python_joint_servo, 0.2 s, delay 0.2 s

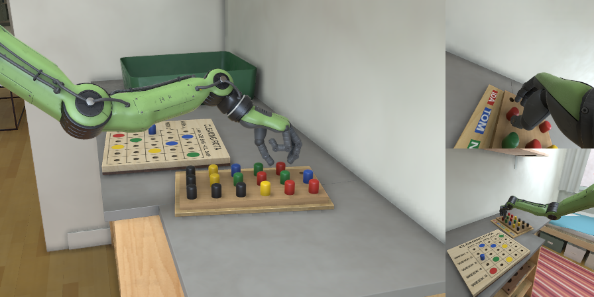R joints 30 41 61 -59 47, 579 -613 864, 12 -19 -97, 51 -83 23, 30, tips 15 24 124, 24 69 126, 6 69 125, -10 41 66. Torso joints 680. Base. Camera -363 -1194 1299, 73 58 -35, 62 -79 -1
arm.servo_j([0.527, 0.709, 1.062, -1.036, 0.826])
arm.gripper.move(0.030)
arm.move_thumb(0.015, 0.024, 0.124)
arm.move_index(0.024, 0.069, 0.126)
arm.move_middle(0.006, 0.069, 0.125)
arm.move_ring(-0.010, 0.041, 0.066)
torso.move(0.680)
base.move(0.000, 0.000, 0.000)

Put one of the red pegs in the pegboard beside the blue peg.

arm.servo_j([0.517, 0.698, 1.015, -0.964, 0.815])
arm.gripper.move(0.014)
arm.move_thumb(0.015, 0.032, 0.124)
arm.move_index(0.024, 0.060, 0.126)
arm.move_middle(0.006, 0.060, 0.125)
